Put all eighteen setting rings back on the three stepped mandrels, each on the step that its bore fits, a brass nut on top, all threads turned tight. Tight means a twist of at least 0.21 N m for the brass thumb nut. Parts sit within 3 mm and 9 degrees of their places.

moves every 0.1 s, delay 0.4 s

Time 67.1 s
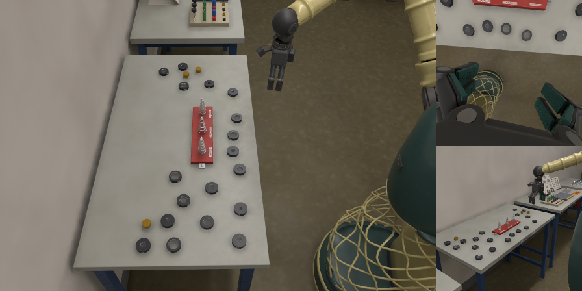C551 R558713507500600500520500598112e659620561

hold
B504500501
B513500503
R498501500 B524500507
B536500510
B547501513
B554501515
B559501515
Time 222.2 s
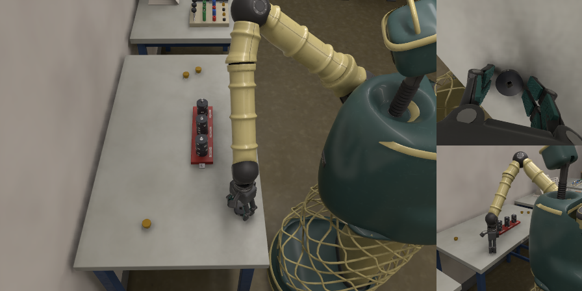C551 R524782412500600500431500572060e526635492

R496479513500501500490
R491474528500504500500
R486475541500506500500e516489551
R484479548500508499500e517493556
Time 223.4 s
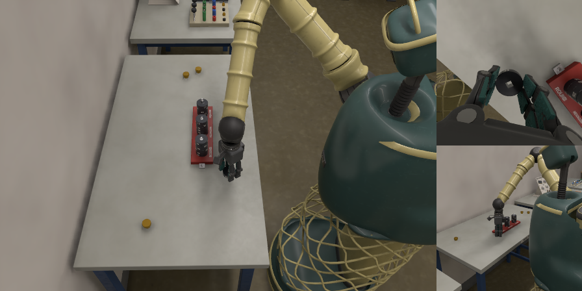C551 R513765448500600499448501585048e544627535

R484485551501512500500e529502535
R483485551501511500500e528503532
R483485551501511500500e527504530
R483485551501511500500e526505528
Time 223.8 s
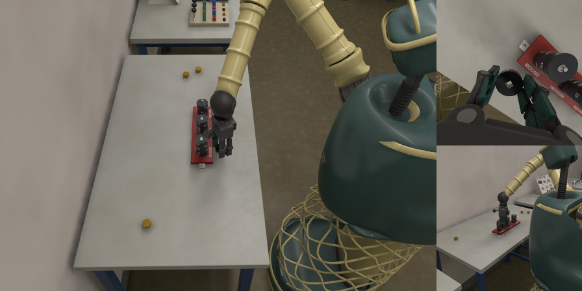C551 R506759470500600499463501593048e556628553

R483487552501511500500e525507525
R482489552501510500500e522508523
R483492552501509500500e519509521
R483496553502508500500e516510520
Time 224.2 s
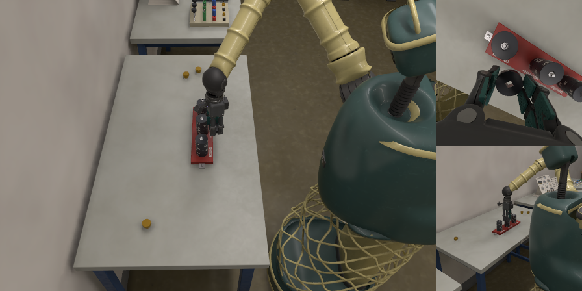C551 R499752492500600499479501598048e569630567

R483500551501507500500e513512518
R486505541e507512514
R491508529e502510509
R495506515e500505503
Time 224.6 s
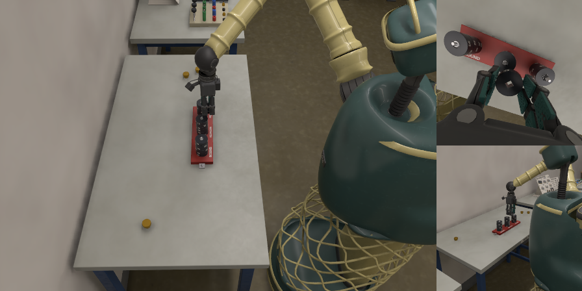C551 R492748514500600499493501600048e578635578

Re499501500
R500499499
hold
hold
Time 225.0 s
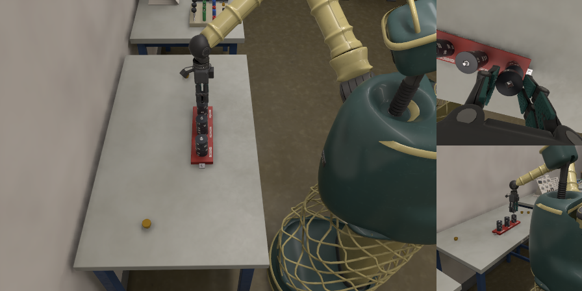C551 R487751530501600499498501600048e580639582

hold
R501509500501499500500
R502517500
R502518499500499500500e495508503
